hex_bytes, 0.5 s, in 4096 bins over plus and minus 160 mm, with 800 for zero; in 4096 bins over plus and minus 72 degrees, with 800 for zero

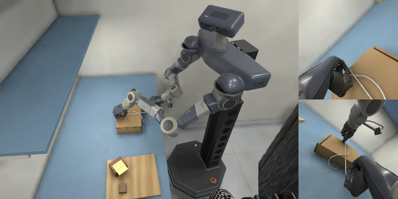R -18 967 955, -26 97 3, -96 -26 11, 0, tips 18 39 107, 19 51 108, 7 45 63, -10 43 56, -22 42 51. L -225 962 894, -1 100 0, 99 0 -11, 0, tips 18 -40 107, 20 -52 108, 6 -44 66, -10 -40 59, -21 -40 53. Base. Camera 1026, -2 67 74, 100 3 0

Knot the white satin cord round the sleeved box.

800800800800800800FFF8008008008008008008008008008008008008008008007F18007F7800800800FFD8008008008008008008007F27D27FA7D67DE8007FC7F1800800800
